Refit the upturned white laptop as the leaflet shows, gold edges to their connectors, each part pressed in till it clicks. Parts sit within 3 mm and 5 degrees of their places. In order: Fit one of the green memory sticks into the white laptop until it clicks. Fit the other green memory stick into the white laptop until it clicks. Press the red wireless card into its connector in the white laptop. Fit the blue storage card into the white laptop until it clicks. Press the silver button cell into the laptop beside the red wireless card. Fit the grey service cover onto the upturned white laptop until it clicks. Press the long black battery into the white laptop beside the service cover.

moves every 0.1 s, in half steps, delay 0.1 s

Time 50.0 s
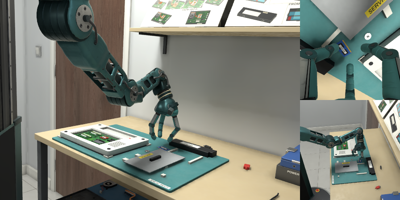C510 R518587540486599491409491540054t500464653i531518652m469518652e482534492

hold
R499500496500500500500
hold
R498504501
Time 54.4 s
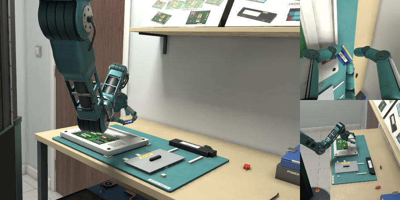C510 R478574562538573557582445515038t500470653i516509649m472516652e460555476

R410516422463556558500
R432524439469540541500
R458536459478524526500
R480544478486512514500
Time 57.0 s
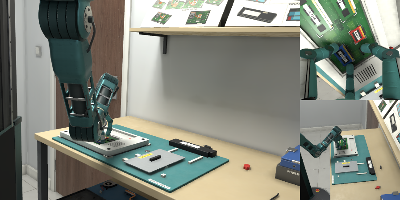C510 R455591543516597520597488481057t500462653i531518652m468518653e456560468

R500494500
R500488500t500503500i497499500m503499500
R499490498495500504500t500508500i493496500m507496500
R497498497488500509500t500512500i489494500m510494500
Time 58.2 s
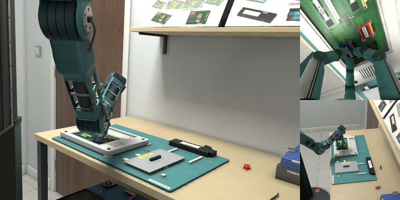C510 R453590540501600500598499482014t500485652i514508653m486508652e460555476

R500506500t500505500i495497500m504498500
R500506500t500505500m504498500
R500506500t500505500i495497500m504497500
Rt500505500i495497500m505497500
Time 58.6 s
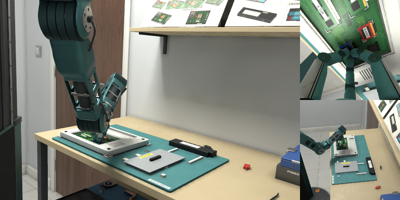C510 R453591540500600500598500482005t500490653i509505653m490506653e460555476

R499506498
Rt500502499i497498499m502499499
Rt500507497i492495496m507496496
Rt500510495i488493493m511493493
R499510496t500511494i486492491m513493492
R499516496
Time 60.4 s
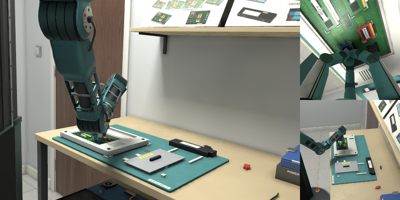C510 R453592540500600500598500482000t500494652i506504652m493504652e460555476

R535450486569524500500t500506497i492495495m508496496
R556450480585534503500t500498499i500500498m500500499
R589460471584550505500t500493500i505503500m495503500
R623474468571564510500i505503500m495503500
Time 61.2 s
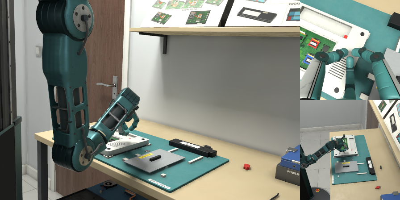C510 R487579533520578560567533434010t500486653i512507653m488507652e456569437

R577546497421544545500
R542546498432526536500
R514532499457512522500
R502512499481504507500
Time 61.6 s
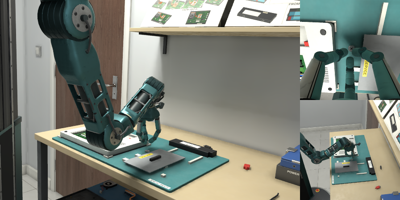C510 R504589531503600508535506406011t500486652i512507653m488507652e473561460

hold
hold
R501514497
R502528499
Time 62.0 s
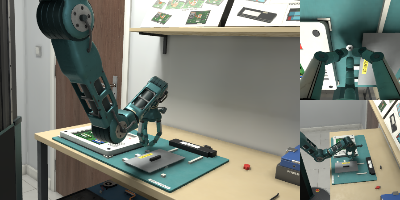C510 R504590530500600500533500406011t500486652i512507653m488507652e475558464

R500530500
R500522500502502499500
R499514498
R500510500
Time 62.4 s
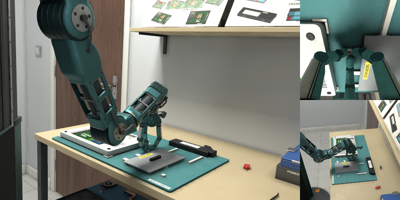C510 R504596530500600500532500405011t500486652i512507653m488507652e474560462

R500506500
hold
Rt500502500m502499500
Rt500505500m504498500
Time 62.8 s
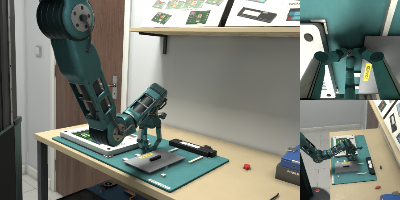C510 R504597530501600501532501405011t500486652i512507652m488507652e474560462

hold
Rt500505500m505497500
Rt500506500m500500499
Rt500507499m500500499
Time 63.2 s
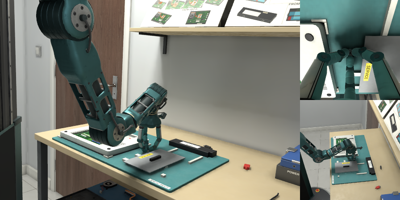C510 R504596530500600501532501405007t500490653i512507653m490506654e474560462

Rt500502498i496498498m505497497
Rt500503497i492496496m509495496
Rt500506496i488493494m513492494
Rt500508496m513493494
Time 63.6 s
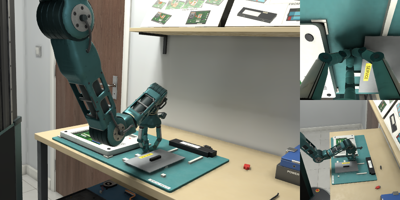C510 R504596530501600501532501405004t500492652i511507652m491505652e474560462

hold
Rm512493493
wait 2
R497488499516498491500
R492466497536496481500
R473446502563490468500
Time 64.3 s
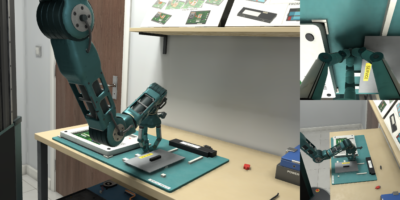C510 R504596531503600504532503405004t500492652i511507653m492505653e473561460

R448440510581480459500t500508496i489494494m510494494
R416452523579470460500t500509495i488493493m512493493
R396472537561464469500
R383490551520458486500
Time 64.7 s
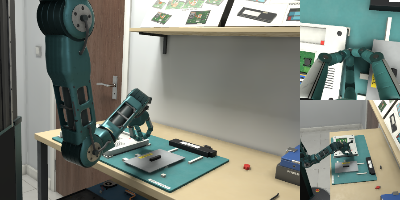C510 R495584534522582553549537421004t500492652i511507653m492505653e458569439

R379502559478456498500
R400514557435462509500
R427524544411472514500
R459522527410484512500
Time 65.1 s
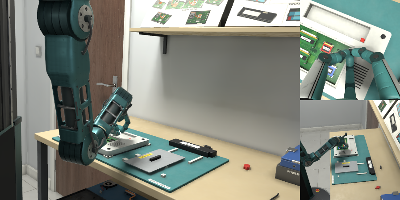C510 R471585545509586550571529436004t500492652i511507653m492505653e458567448

R482522514426492510500
R495512504457496506500
hold
Rt500507496i490494494m510494494
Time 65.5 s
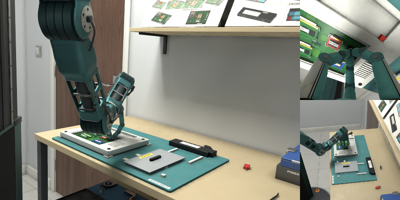C510 R465590548501600502575501434004t500492652i511507653m492505653e463555475

Rt500506497i492495495m508495495
R500502500
R500504500
R500506500
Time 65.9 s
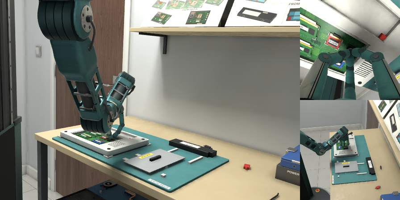C510 R465590547500600500576500434004t500492652i511507653m492505653e463555475

R500508500
R499508498
R499506498
R500504500
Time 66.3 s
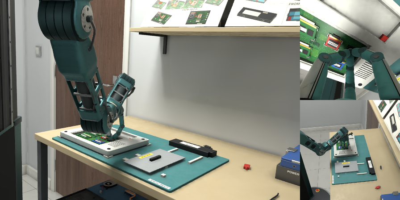C510 R465591547500600500575500434004t500492652i511507653m492505653e463555475

Rt500503498i494497497m505497497
Rt500498499i498499498m500500498
Rt500494500i501500500m496502500
Rm496503500
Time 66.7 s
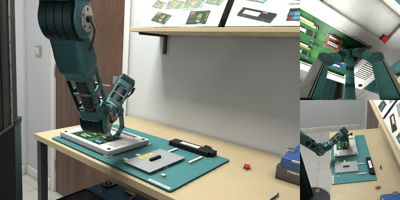C510 R465592547500600500575500434004t500491652i511507652m492505652e463555475

Rt500496501i502501501
hold
R500496500
R500490500
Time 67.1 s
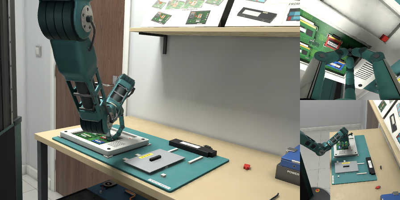C510 R465592547500600500575500434012t500486653i512507653m488507652e463555475

R500490500
R501494502t500503500i497498500m502499500
R501500502t500505500i495497500m504498500
R501504502t500505500
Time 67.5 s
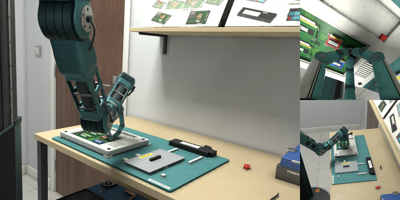C510 R465590547500600500576500434010t500487653i511507653m488507652e463555475

R500506500t500505500i495497500m504497500
R500506500t500505500i495497500m504497500
R500506500t500505500m504497500
R502506499t500503499i496498498m503499499
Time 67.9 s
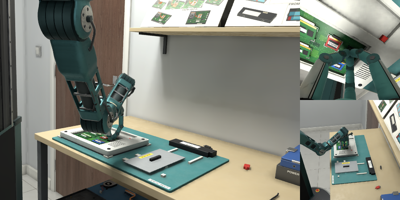C510 R465591547500600500575500434000t500492653i507504654m492505653e463555475

Rt500507497i492495495m507496496
R499506498t500508496i490494494m509495495
hold
Rt500507496
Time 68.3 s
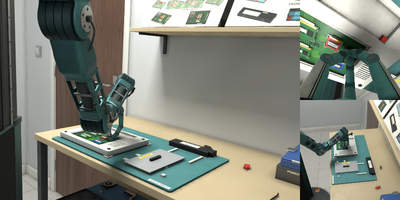C510 R465591547500600501575500434000t500493653i506504653m493504653e463555475

R501506497
R501514497
R499524498
R499532498
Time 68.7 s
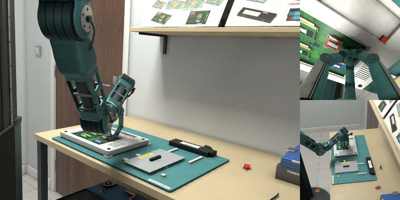C510 R465591548500600501575501434000t500493653i506504653m493504653e463555475

R501538497
R501540497
R501538497
R499524498
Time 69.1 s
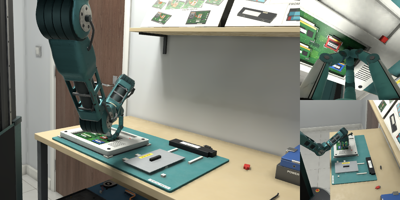C510 R465592547500600503576502434000t500492653i506504653m493504653e463555475

R499508498
R501506497
hold
hold
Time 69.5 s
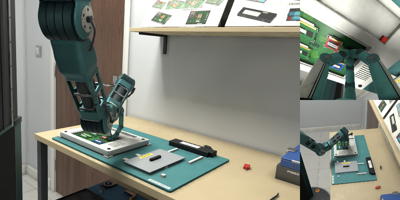C510 R466592548500600501575500434000t500492653i506503653m493504653e463555475

R499484498
R499466498
R500468500t500508496i490494494m508495495
Rt500509496i489494493m510494494
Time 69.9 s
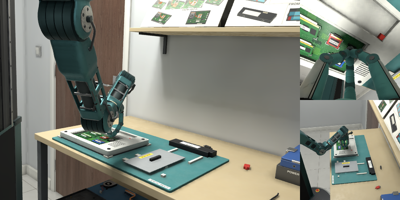C510 R465587547500600501575500434000t500493653i506504653m493504653e464555476

Rt500510495i488493492m511494493
Ri487492492m512493493
Rm511494493
Rt500498501i498499499m501500499
Rt500474506i518511506m481511506
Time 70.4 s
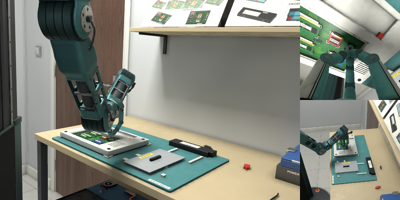C510 R465587547500600500575500434000t500493653i506503653m494504653e464554476

Rt500443505i545526506m455526506
Rt500437500i560534500m440535500
Rt500458496m453527495
Rt500474494i527516494m472516493
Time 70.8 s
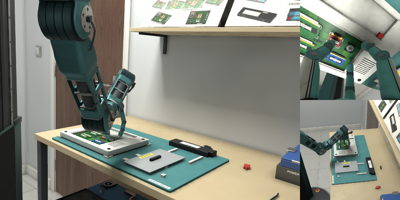C510 R465587547500600500575500434089t500442659i543525660m456526660e464554476

Rt500487496i514508495
Rm495503498
Rt500496499
R502492499508502499500t500509499i498499499m502499499
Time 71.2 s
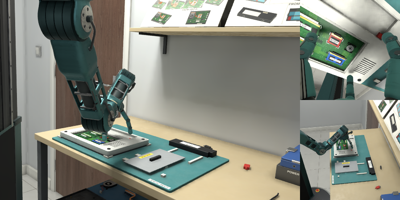C510 R465587547500600500575500434148t500417653i571541653m428541653e464554476

R503474497525504497500t500515500i492495500m508496500
R509460486545508495500t500512499i490494499m510495499
R523456467566518493500t500507499i491495499m509495499
R540456449579526494500t500504500i491495500m509495500
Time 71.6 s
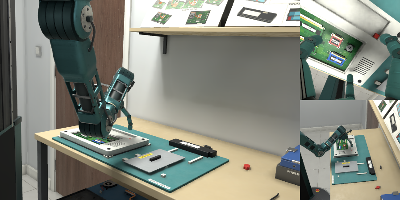C510 R466582547502598517574510433130t500429653i565537653m435537653e463559469

R565464426578538497500t500504500i490494500m511494500
R590476408571550500500t500505500i489494500m511494500
R605490397546560507500t500506500i490494500m510494500
R610498398519564514500t500507500i490494500m510494500
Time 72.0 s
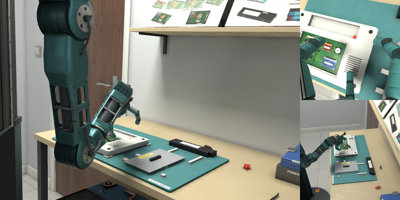C510 R479574534516576563556546431108t500435653i553531652m447530652e454569434

R607510407487564527500t500508500i489494500m511494500
R604524415460564540500t500508500i490494498m510494498
R589544432437558551500t500508500i490494493m510494492
R571560450426548558500t500508500i490494488m510494488
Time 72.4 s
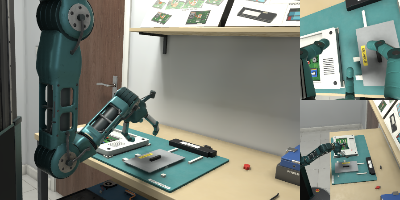C510 R501576514528582549513548413083t500444653i541523652m460523652e450569427

R543562474436530549500t500510499i489494487m511494487
R518552491453514534500t500512493i490494490m510494491
R503532497473504517500t500512489i497498495m503498495
Rt500512486i498499498m502499498
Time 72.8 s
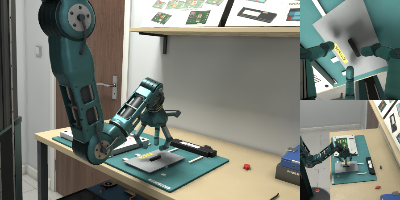C510 R510588506503600504482505402054t500456651i527516638m473515638e467566445

Rt500512490i498499500m502499500
Rt500507497i499499500m501499500
Rt500498504i496497498m504497498
Rt500495502i499499500m501499500
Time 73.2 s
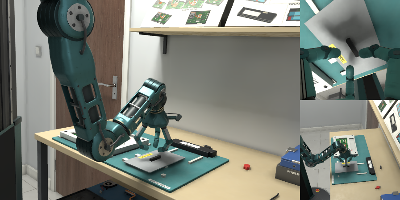C510 R510589506500600500481500402040t500471637i524514636m476514636e468566447

Rt500501497
Rt500504496
hold
R500502500t500503499
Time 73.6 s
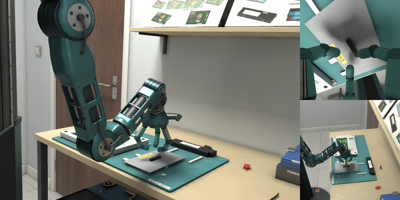C510 R510590506500600500481500402039t500470637i523513636m477513636e468566447

R500518500
R500534500500502500500
R500538500
R500532500
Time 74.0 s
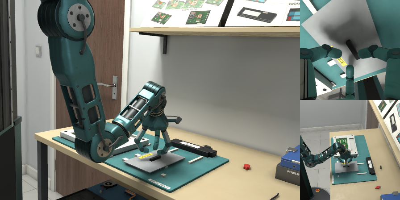C510 R510593506500600500481500402037t500473636i523513636m477513636e467566446

R500524500
R500516500
hold
hold
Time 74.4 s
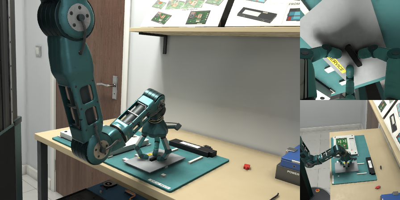C510 R510598506500600500480500402037t500473636i523513636m477513636e465567444

Rt500502500i498499500m502499500
Rt500504500i496498500m504498500
hold
Rt500504500i496498500m504498500
Ri496498500m504498500
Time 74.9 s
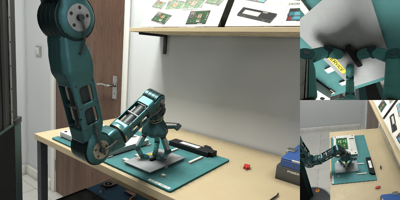C510 R510598506500600500480500402031t500476636i521512636m480512636e465567444

Rt500503500i496498500
Rt500503500i496498500m504498500
Rt500503501i496498501m504498501
Rt500503501i496498501
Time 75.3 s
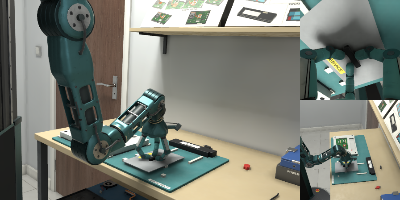C510 R510598506501600500480500402023t500480636i517510636m484509636e465567444

Rt500504500i496498500
Rt500504500i501500500m499500500
Rt500505500
Rt500505500
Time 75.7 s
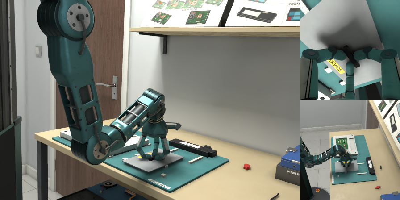C510 R510598506501600500480500402018t500484637i516509637m485509637e465567444

R499504498t500505500
Rt500505500
hold
Rt500505499
Rt500505499
Rt500505499
Rt500505499
Rt500505499
Rt500506499
Rt500502499i498499499m501500500
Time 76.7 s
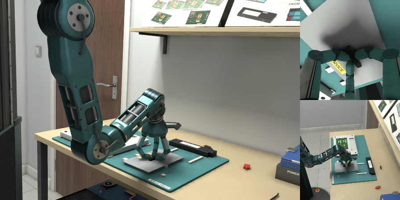C510 R510598506501600501480501402015t500490638i518510638m485509637e465567444

Rt500503496i494497496m504497497
Rt500506495i490494494m508495495
Rt500508494i488493492m510494493
Rm507496495
Rm504498497
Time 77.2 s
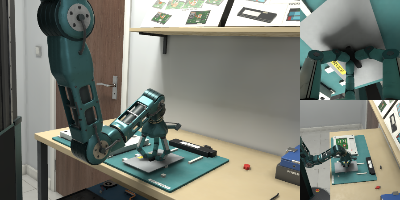C510 R510598506501600500480500402010t500491636i517510636m491505633e465567444

hold
hold
R499478498507492495500
R497450497514480486500
R490420502527456472500t500506495i490494494m502499498
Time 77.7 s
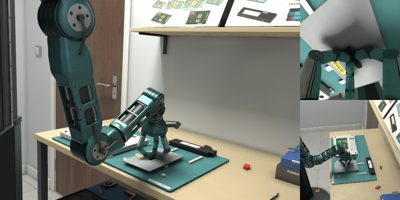C510 R510595506503600503484504401009t500491636i517510636m491505633e465567444

R476406510537432459500t500506496i491495495m501499499
R452414526536414451500t500506495i490494494m502499498
R430434545529404448500t500507495i489494493m503498498
R406460568521400451500t500508494i488493493m504498497
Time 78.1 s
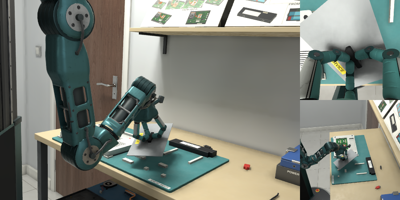C510 R504578510523591534538523411009t500491637i517510636m491505633e460568438

R389482583513402458500
R378494592506414472500
R373498596500430483500
R372500599494448496500
